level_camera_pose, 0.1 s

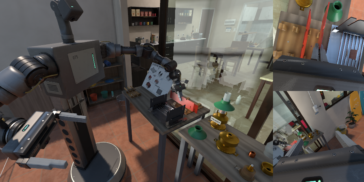R -170 243 228, 98 17 -2, -6 21 -98, 110. L 344 537 881, 22 88 -41, -88 0 -47, 3. Base. Camera 634, -2 45 89, 100 4 0
R457561307598517498494521402110 L586634470522588459412500453003 B500500500

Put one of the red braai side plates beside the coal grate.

L586620470522588459412500453000
